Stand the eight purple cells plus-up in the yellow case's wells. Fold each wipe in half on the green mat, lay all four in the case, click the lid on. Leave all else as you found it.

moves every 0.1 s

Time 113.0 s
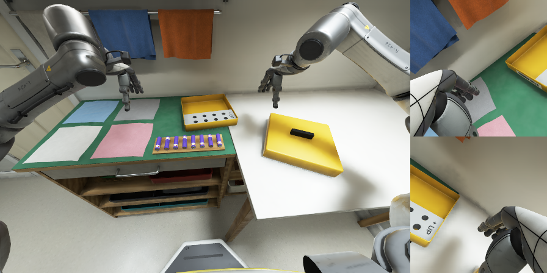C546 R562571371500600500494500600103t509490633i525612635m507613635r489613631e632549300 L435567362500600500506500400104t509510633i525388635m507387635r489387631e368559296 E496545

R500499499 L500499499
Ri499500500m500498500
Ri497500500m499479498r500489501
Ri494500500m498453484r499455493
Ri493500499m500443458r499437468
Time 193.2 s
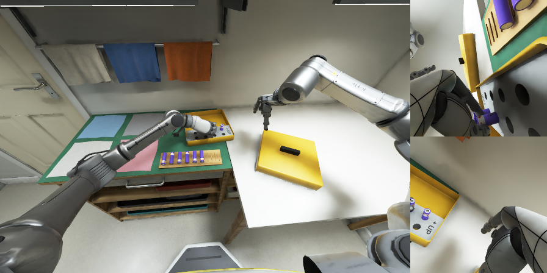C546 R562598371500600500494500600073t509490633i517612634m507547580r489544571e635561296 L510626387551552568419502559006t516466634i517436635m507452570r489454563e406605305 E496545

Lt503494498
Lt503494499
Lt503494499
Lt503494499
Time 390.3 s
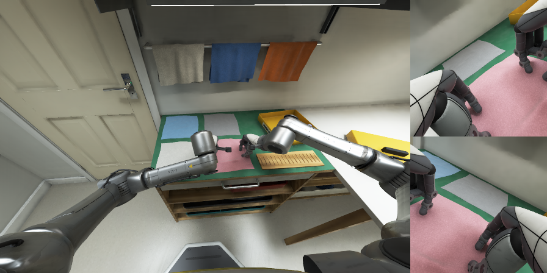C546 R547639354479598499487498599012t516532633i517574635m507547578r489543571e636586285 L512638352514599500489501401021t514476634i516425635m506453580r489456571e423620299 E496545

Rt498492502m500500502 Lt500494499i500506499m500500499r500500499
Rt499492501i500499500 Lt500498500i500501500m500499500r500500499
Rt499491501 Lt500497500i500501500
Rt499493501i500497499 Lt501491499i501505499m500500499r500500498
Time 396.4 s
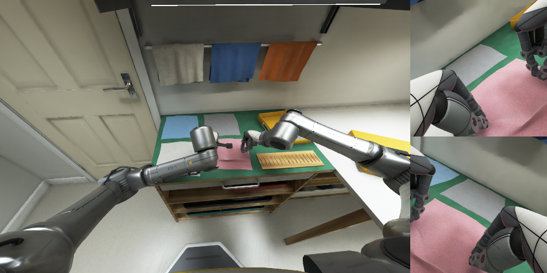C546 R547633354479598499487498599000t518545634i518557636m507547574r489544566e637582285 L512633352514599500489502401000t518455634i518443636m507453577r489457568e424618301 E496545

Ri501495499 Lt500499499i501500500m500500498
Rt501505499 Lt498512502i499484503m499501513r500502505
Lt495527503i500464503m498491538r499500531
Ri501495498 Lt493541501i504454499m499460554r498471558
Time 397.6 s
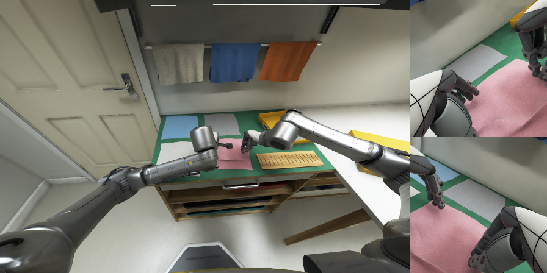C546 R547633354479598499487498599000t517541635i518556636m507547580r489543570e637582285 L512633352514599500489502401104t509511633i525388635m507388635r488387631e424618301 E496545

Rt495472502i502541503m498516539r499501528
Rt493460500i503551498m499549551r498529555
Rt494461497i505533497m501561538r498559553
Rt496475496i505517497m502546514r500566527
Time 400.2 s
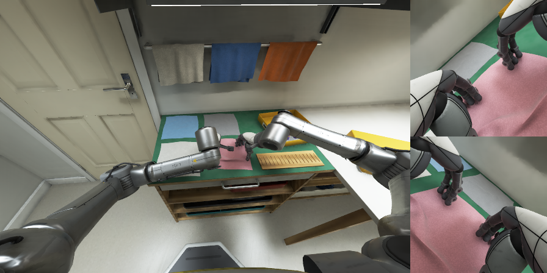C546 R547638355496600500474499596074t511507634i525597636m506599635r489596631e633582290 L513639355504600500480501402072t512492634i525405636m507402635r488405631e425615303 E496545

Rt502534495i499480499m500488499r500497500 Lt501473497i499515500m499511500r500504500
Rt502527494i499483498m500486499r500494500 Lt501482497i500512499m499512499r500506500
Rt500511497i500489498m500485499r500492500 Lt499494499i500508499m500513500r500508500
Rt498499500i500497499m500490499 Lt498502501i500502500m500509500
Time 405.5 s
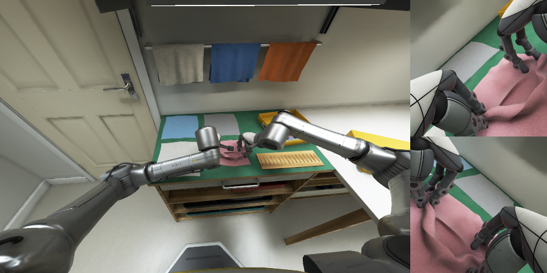C546 R547638355497600499474500596037t514524635i525567635m506589635r489555632e633582291 L513639355504600499480500402000t518455634i525444636m506438632r489444632e425615303 E496545

Rt501507500 Lt504467483m500501500
Rt501510498i499496499m500497500r500519499 Lt504467483
Rt502523494i498489497m500493499 Lt504467483
Rt504535488i498483494m500489498r500515500 Lt504467483
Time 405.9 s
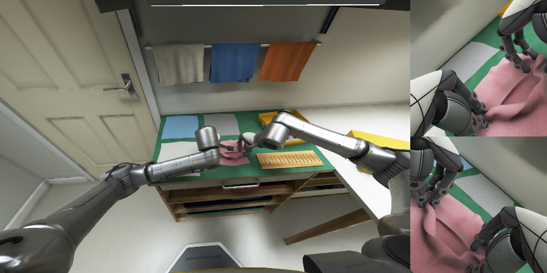C546 R547639355497600499474500596024t516535633i524563634m506588635r489567631e633583291 L513639355504600499480500402000t518454634i526444636m506439632r489444632e425615303 E496545

Rt503528488i498484493m500488498 Lt504467483
Rt501518492i498487495m500490499r500498500 Lt504467483
Rt501517493i498486495 Lt504467483
Rt501518492i498485495m500496500r500497500 Lt504467483
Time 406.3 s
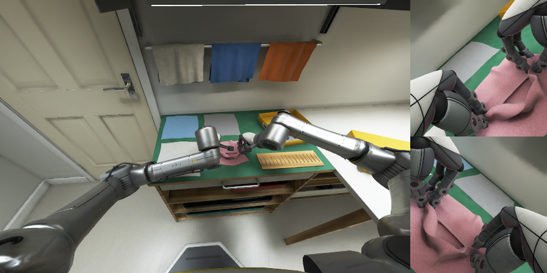C546 R547639355496600500474499596004t518547630i524559634m506576633r489570631e633583291 L513638355504600499480500402000t518454634i527444636m506439632r489444632e425615303 E496545

Rt501519491i498483494m500496500r500496500 Lt504467483
Rt501520491i498482493r500496500 Lt504467483
Rt502521490m500497499r500497500 Lt504467483
Rt502521490i496481492m500497499r500497500 Lt504467483
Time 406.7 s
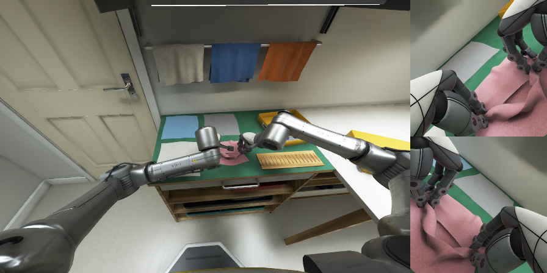C546 R547639355496600500474499597001t518548630i527558635m506572633r489565631e633583291 L513639355504600499480500402000t518454634i526444636m506439632r489444632e425615303 E496545

Rt502521490 Lt504467483
Rt502521490i493482493m500498500r500498500 Lt504467483
Rt502521490m500498500r500498500 Lt504467483
Rt502521490m500498500r500498500 Lt504467483
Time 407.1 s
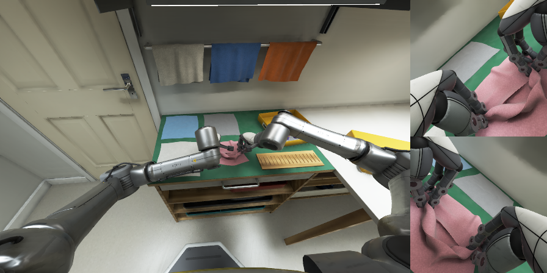C546 R547639355496600500474500597000t519550630i531555635m506569632r489562631e633583291 L513638355504600499480500402000t518454634i527444636m506439632r489444632e425615303 E496545

Rt502522489i490483493m500498500r500498500 Lt504467483
Rt502522489m500498500r500498500 Lt504467483
Rt502523489i490482493m500498500r500498500 Lt504467483
Rt502524488i490482492m500498500r500498500 Lt504467483
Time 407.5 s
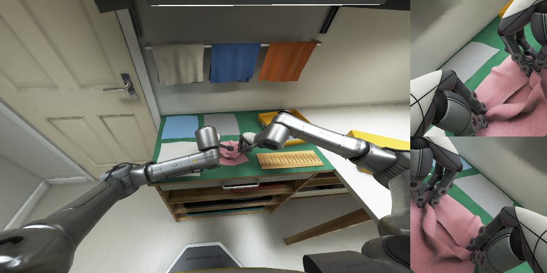C546 R547638355496600499474500596000t519549631i529555636m506567633r489560631e633583291 L513639355504600499480500402000t518454634i527444636m506439632r489444632e425615303 E496545

Rt502525488i490481492m500498500 Lt504467483
Rt503525487i491478490m500497499r500498500 Lt504467483
Rt503526487m500497499r500498500 Lt504468483
Rt503527486m500497499r500498500 Lt504467483
Rt503527486 Lt504467483
Rt503527486i491477489 Lt504467483
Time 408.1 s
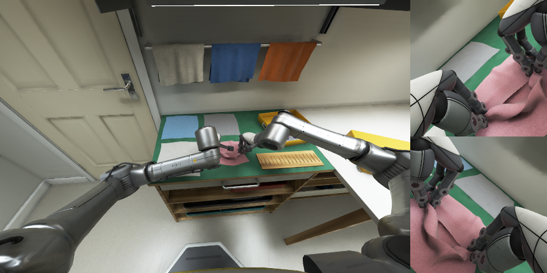C546 R547638355496600499474500596000t519549632i528556636m506565633r489557632e633583291 L513639355504600499480500402000t518454634i527443636m506439632r489444632e425615304 E496545

Rt503527486 Lt504467483
Rt503527486 Lt504467483
R500501500t503527486 L500498500t504467483
R500497500t503527486 L499495500t504467483
R501493501t503527486 L498491500t504468483
R500489500t503526486 L498489499t504468483
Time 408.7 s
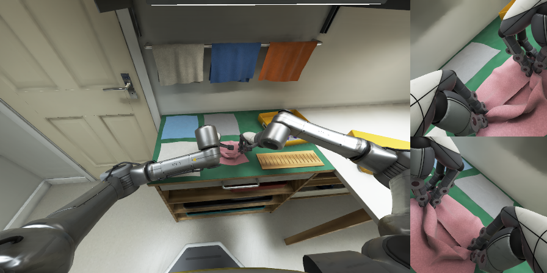C546 R547637355496600499474500596000t519550632i528558637m506565633r489557632e633582290 L513637355504600499480500402000t518454634i527443637m506439632r489444632e425615303 E496545

R500488499t503526486r500499500 L498488498t504468483
R500488498t503526486 L499488498t504468483
R500489499t503526486 L498488499t504468484
R500489499t503526486 L498489499t504468484
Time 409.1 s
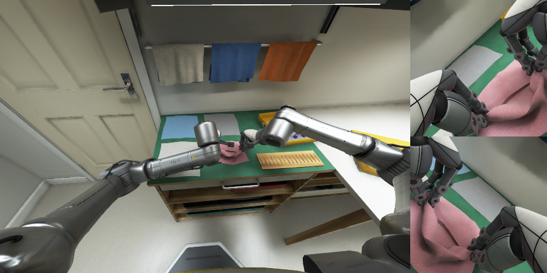C546 R548633355496600499474500596000t519550632i528558637m506565633r489556632e634579291 L512632355504600499480500402000t518454634i527443637m506439632r489444632e426613305 E496545

R500489499t503526486 L498490500t504468483
R500489499t503526486 L498489499t504468483r500501500
R500489500t503526486 L498489499t504468483
R500489500t503526486 L499489499t504468484
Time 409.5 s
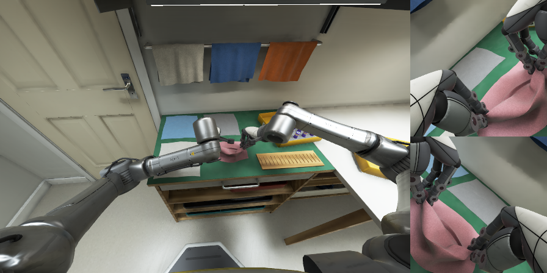C546 R548629355497600499474500597000t519550632i528558637m506565633r489556632e635577291 L512628355504600499480500402000t518453634i527443637m506439632r489445632e426612306 E496545

R500492499t503526486 L499492499t504468484
R500496498t503526486 L499495499t504468483
Rt503526486 Lt504468483
R499499499t503526486 L499499499t504468483
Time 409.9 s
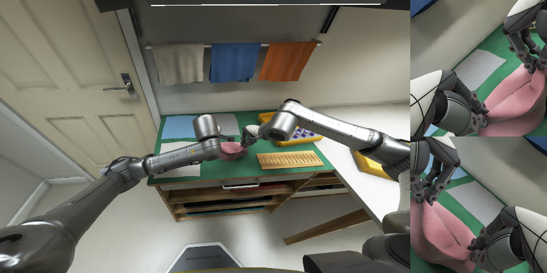C546 R548627355496600499474500596000t519550632i528558637m506565633r489556632e635575291 L512626355504600499480500402000t518453634i527443637m506439632r489445632e426611307 E496545

Rt503526486 Lt504468483
Rt503526486 Lt504468484
Rt503526486 Lt504468484
Rt503526486 Lt504468483
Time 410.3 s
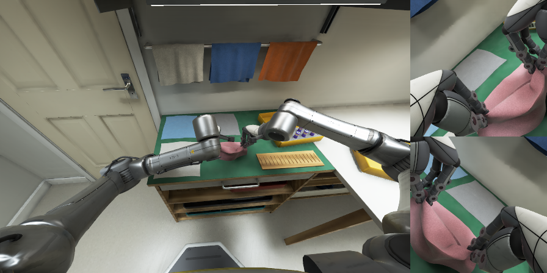C546 R548627355497600499474500596000t519550632i528558637m506565633r489556632e635575291 L512626355504600499480500402000t518453634i527443637m506439632r489445632e426611307 E496545

R499496502t503526486 L499497502t504468483
R499493506t503526486 L499494505t504468483
R499492509t503526486 L499492507t504468483
R498492509t503526486 L498492507t504468483
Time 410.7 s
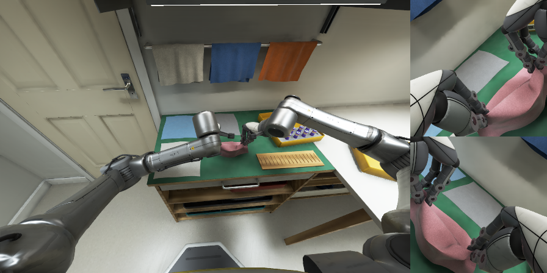C546 R548625358497600499474500596000t519550632i528558637m506565633r489556632e634575293 L512624357504600499480500402000t518453634i527443637m506439632r489445632e427610308 E496545

R498491508t503526486 L498492507t504468483
R499491508t503526486 L498492506t504468483
R499491509t503526486 L499491507t504468483
R498492508t503526486 L499491507t504468483
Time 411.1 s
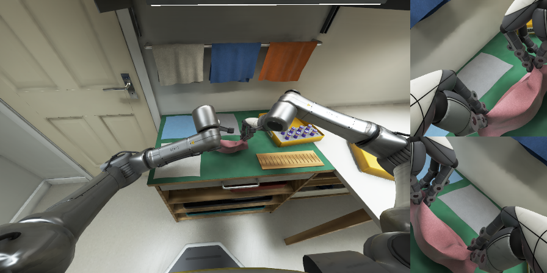C546 R548621362497600499474500596000t519550632i528558637m506565633r489556632e633573295 L511621361504600499480500402000t518453634i527443637m506439632r489445632e427607310 E496545

R498492508t503526486 L499492507t504468483
R498491509501500500500t503526486 L499492506t504468483e499491506
R499491509t503526486 L499492507501500500500t504468483
R499492508t503526486 L498492507t504468483
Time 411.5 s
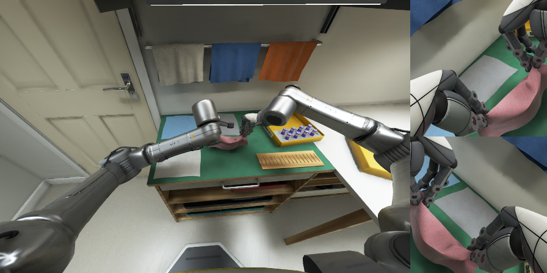C546 R548618366497600499474500597000t519550632i528558637m506565633r489556632e632572297 L511618364504600500480500402000t518453634i527443637m506439632r489445632e427604312 E496545

R499494505t503526486 L499494504t504468483
Rt503526486 Lt504468483
Rt503526486 Lt504468483
Rt503526486 L499499499t504468483
R499499499t503526486 Lt504468483
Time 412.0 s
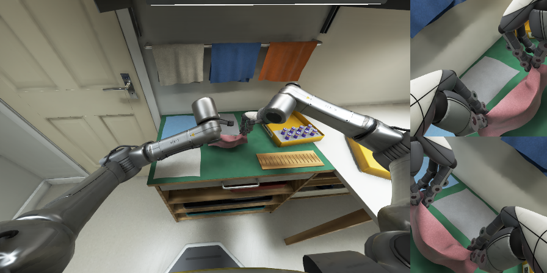C546 R548617367496600500474500596000t519550632i528558637m506565633r489556632e631572298 L511617365504600500480500402000t518453634i527443637m506439632r489445632e427603312 E496545

R499503500t503526486 L499504500t504468483
R499508500501500500500t503526486 L499509500501500500500t504468483
R499513501t503526486 L499513500t504468483
R499514500502500500500t503526486 L499514500502500500500t504468483
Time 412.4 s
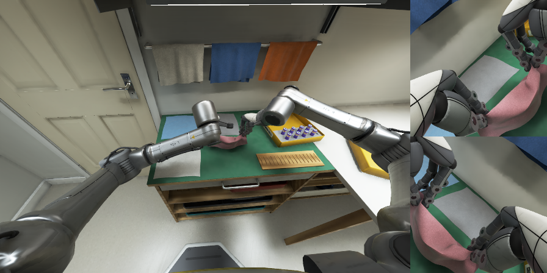C546 R548621367496600500474499597000t519550632i528558637m506565633r489556632e631574297 L511621365504600500480501402000t518453634i527443637m506439632r489445632e427605311 E496545

R499514497503500500500t503526486 L499513498503500500500t504468483
R499512493503500500500t503526486 L499512494503500500500t504468483
R500508489504500500500t503526486 L500508488504500500500t504468483
R500504485505500500500t503526486 L500505485505500500500t504468483
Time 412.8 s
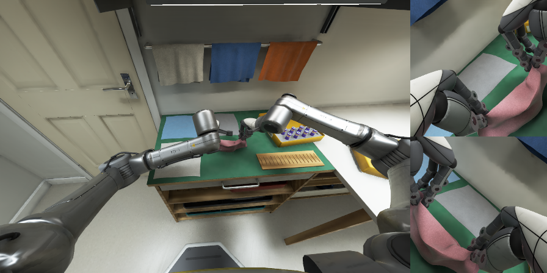C546 R548626365496600504474495596000t519550632i528558637m506565633r489556632e632576295 L511626363503600505480505402000t518453634i527443637m506439632r489445632e426608308 E496545

R500502483505500501500t503526486 L500503483505500500500t504468483
R500503482505500501500t503526486 L500503483505500500500t504468483
R501503483505500500500t503526486 L500504483505500500500t504468483
R500504483505500500500t503526486 L500504483505500500500t504468483
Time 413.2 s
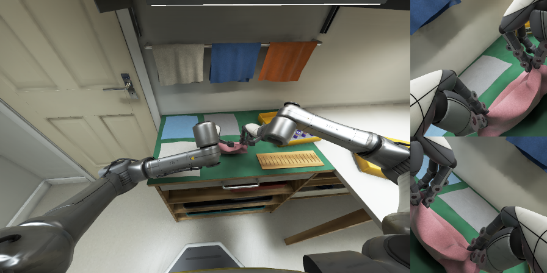C546 R548628359496599512474487596000t519550632i528558637m506565633r489556632e635577290 L512627357504599512480513403000t518453634i527443637m506439632r489445632e424613305 E496545

R500505484504500500500t503526486e505509488 L500505483504500500500t504468483
R500506484504500500500t503526486e505509488 L500506484504500501500t504468483
R500508485504500500500t503526486 L500508485504500501500t504468483
R500509485505500500500t503526486 L500509486504500500500t504468483e497506494
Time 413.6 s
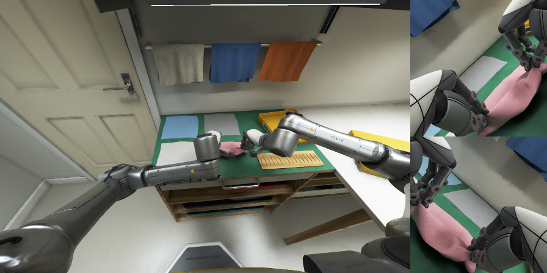C546 R548630353495598518474481595000t519550632i528558637m506565633r489556632e638580285 L512630351503598519479519404000t518453634i527443637m506439632r489445632e423616302 E496545

R500508486505500500500t503526486 L500509486504500500500t504468483
R500508486504500500500t503527486 L500509486504500500500t504468483
R500508485503500500500t503527486 L501508485503500500500t504468483
R500508485502500500500t503527486 L501508485503500500500t504468483
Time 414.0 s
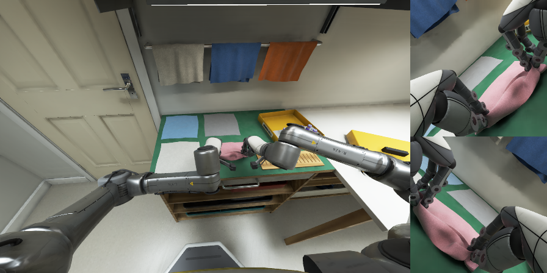C546 R549634348495597524474476593000t519550632i528558637m506565633r489556632e639583280 L512634346503597524480524405000t518453634i527443637m506439632r489445632e422619299 E496545

R500506486t503527486m500497499 L500506486t504468483
R500505487t503526486 L500506487t504468483
R499503491t503526486 L500503491t504468483
Rt503526486 L499501496t504468483
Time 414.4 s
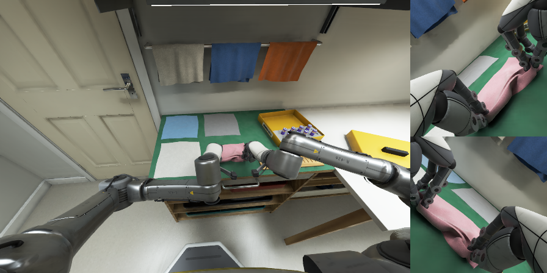C546 R549636343495597525474475593000t519550632i528558637m506565633r489556632e640585277 L513636341503597526479526406000t518453634i527443637m506439632r489445632e422622296 E496545

Rt503526486 Lt504468483
R499499499t503526486 Lt504468483
R499499499501500500500t503526486 Lt504468483
R499495501t503526486 L499495501t504468483
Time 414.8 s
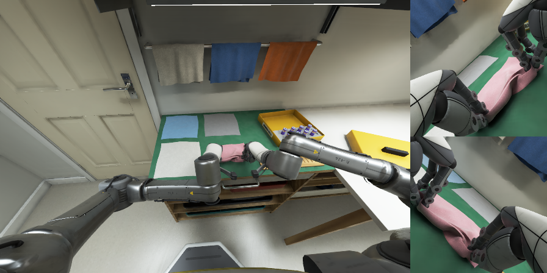C546 R549637343495597525474475593000t519550632i528558637m506565633r489556632e640585277 L513636341503597525480525405000t518453634i527443637m506439632r489445632e422622296 E496545

R499491503502500500500t503526486 L499491504502500500500t504468483
R499487506502500500500t503526486 L499488506t504468483e500492508
R499486507502500500500t503526486 L499487507503500500500t504468483
R499486507503500500500t503526486 L499485507503500500500t504468483
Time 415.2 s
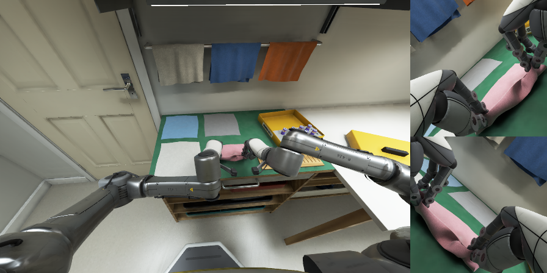C546 R549632346495596527474472593000t519550632i528558637m506565633r489556632e640583278 L512632344503596528479528406000t518453634i527443637m506439632r489445632e422620299 E496545

R499486507503500500500t503526486 L499486507503500500500t504468483
R499486507503500500500t503526486 L499485507503500500500t504468483
R499486507503500500500t503526486 L498486507503500500500t504468483
R499487509503500500500t503526486 L498487508503500500500t504468483
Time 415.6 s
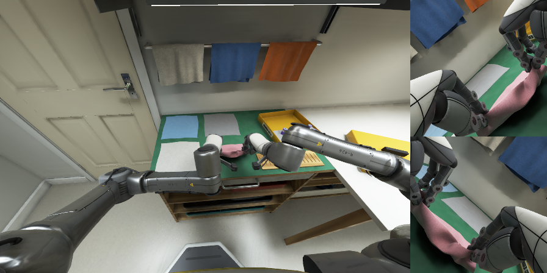C546 R549627349495595531474468591000t519550632i528558637m506565633r489556632e640581280 L512627347502595532479532407000t518453634i527443637m506439632r489445632e423617301 E496545

R498488510504500500500t503526486 L499489510503500501500t504468483
R498491512504500500500t503526486 L499491512504500501500t504468483
R498493513504500501500t503526486 L498493513504500500500t504468483e497492506
R498494513505500501500t503526486 L497495513505500500500t504468483e495492505
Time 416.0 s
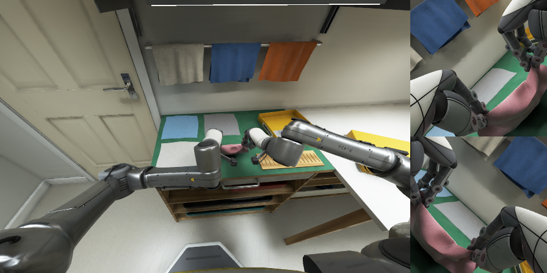C546 R548623355494593536474464590000t519550632i528558637m506565633r489556632e639581281 L512623352501593536479536409000t518453634i527443637m506439632r489445632e423615303 E496545

R498494513505500500500t503526486 L498495513505500500500t504468483e496494504
R499495513505500500500t503526486 L499495513505500500500t504468483e498495504
R498495514505500500500t503526486 L499495513504500500500t504468483
R498495513505500501500t503526486 L498495514504500500500t504468483
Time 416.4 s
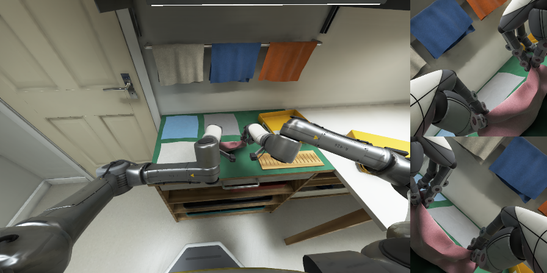C546 R548621361494590542474458587000t519550632i528558637m506564633r489556632e638582283 L512621359501591542479541411000t518453634i527443637m506439632r489445632e422612305 E496545

R498495513504500501500t503527486 L498495514505500500500t504468483
R499496513504500500500t503527486 L498495513505500500500t504468483
R498496514504500500500t503527485 L498496513504500499500t504468483
R498498514504500500500t503527485 L498498514504500499500t504468483
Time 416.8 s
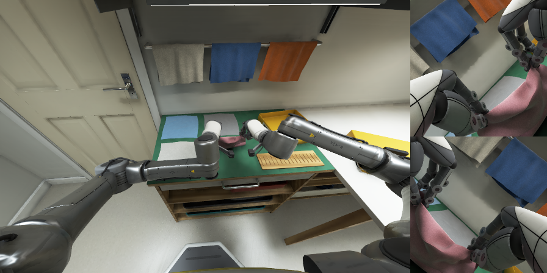C546 R548620367494588547475453585000t519550632i528558637m506564633r489556632e637583284 L511620365501588547479546414000t518453634i527443637m506439632r489445632e421611306 E496545

R498501513t503527485 L498502514503500500500t504468483e497495503
R498504512502500500500t503527485 L498504512t504468483
R498505511t503527485 L498505510t504468483
R499504506t503527485 L499504506t504468483
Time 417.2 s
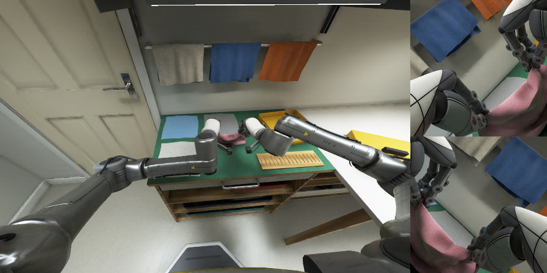C546 R547622373494587549475451583000t519550632i528558637m506564633r489556632e635585286 L511621371501587549479548415000t518453634i527443637m506439632r489445632e420609307 E496545

Rt503527485 Lt504468483
R500499499t503527485 Lt504468483
Rt503527485 Lt504468483
Rt503527485 L499499499t504468483
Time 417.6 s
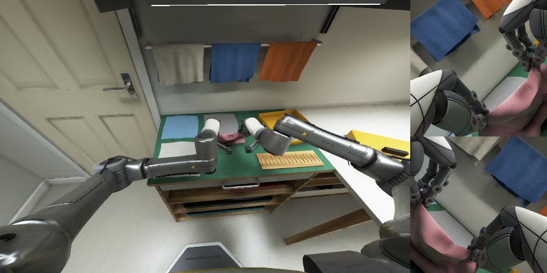C546 R547622373494587549475451583000t519550632i528558637m506564633r489556632e635586286 L511622371501587549479548415000t518453634i527443637m506439632r489445632e420609307 E496545

Rt503527485 Lt504468483
Rt503527485 Lt504468483
Rt503527485 Lt504468483
R499497498499500500500t503527485 L499497498499500500500t504468483
R499492495497500500500t503527485 L500492495497500500500t504468483
R499486492495500499500t503527485 L500486492495500499500t504468483
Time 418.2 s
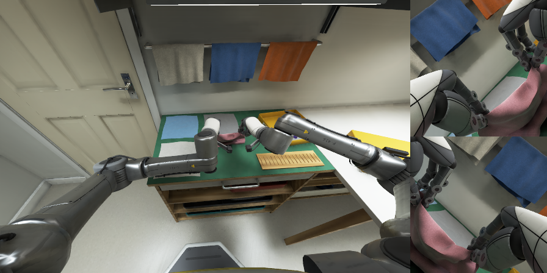C546 R547620372494588547475453585000t519550632i528558637m506564633r489556632e635584286 L511620370501588547479546414000t518453634i527443637m506439632r489445632e420609307 E496545

R499480489492499499500t503527485 L500480489493500499500t504468483
R500477487491499499500t503527485 L500478487491500500500t504468483
R500478485490500499500t503526485 L500478485490500500500t504468483e507488510
R500482483489500500500t503526485 L500481483490500499500t504468483e507490508
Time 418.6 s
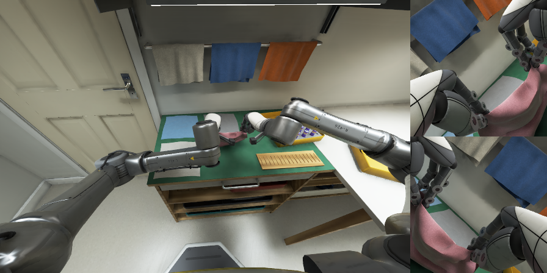C546 R547612367495593535474465590000t519550632i528558637m506564633r489556632e637575289 L511612365502594535479535409000t518453634i527443637m506439632r489445632e422606310 E496545

R500486480489500500500t503526486 L500486480490500499500t504468484e508494505
R501490477490500499500t503526486 L501491477490500500500t504468484
R501493475490500499500t503526486 L501493475490500500500t504468483
R501494475490500499500t503526486 L501494475490500500500t504468483
